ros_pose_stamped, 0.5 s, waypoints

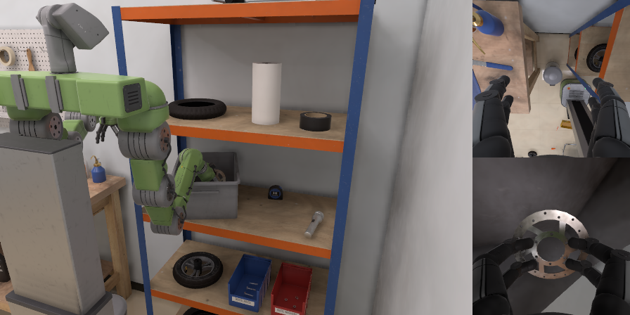R 650 -154 111, 72 -9 -69, 56 66 50, 48, tips 19 -32 132, 18 32 131, -18 29 131, -18 -30 131. L 645 404 248, 0 0 -100, 0 -100 0, 126, tips 18 74 147, 18 -74 147, -18 -74 147, -18 74 147. Camera -653 -720 737, 89 31 -34, 33 -94 0
right_pose: {position: {x: 0.6502, y: -0.1542, z: 0.1113}, orientation: {x: 0.391, y: 0.831, z: 0.123, w: 0.377}}
right_gripper: {position: 0.0478}
right_thumb: {thumb_x: 0.0186, thumb_y: -0.0322, thumb_z: 0.1323}
right_index: {index_x: 0.0184, index_y: 0.0316, index_z: 0.1310}
right_middle: {middle_x: -0.0184, middle_y: 0.0293, middle_z: 0.1308}
right_ring: {ring_x: -0.0184, ring_y: -0.0304, ring_z: 0.1308}
left_pose: {position: {x: 0.6447, y: 0.4044, z: 0.2484}, orientation: {x: -1.000, y: 0.000, z: 0.001, w: 0.001}}
left_gripper: {position: 0.1261}
left_thumb: {thumb_x: 0.0184, thumb_y: 0.0740, thumb_z: 0.1466}
left_index: {index_x: 0.0184, index_y: -0.0741, index_z: 0.1465}
left_middle: {middle_x: -0.0184, middle_y: -0.0741, middle_z: 0.1465}
left_ring: {ring_x: -0.0184, ring_y: 0.0741, ring_z: 0.1465}

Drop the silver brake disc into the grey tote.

right_pose: {position: {x: 0.6432, y: -0.1492, z: 0.0697}, orientation: {x: 0.404, y: 0.858, z: 0.107, w: 0.300}}
right_gripper: {position: 0.0333}
right_thumb: {thumb_x: 0.0185, thumb_y: -0.0273, thumb_z: 0.1312}
right_index: {index_x: 0.0184, index_y: 0.0224, index_z: 0.1282}
right_middle: {middle_x: -0.0184, middle_y: 0.0212, middle_z: 0.1284}
right_ring: {ring_x: -0.0184, ring_y: -0.0212, ring_z: 0.1276}
left_pose: {position: {x: 0.6443, y: 0.4044, z: 0.2485}, orientation: {x: -1.000, y: 0.000, z: 0.001, w: 0.002}}
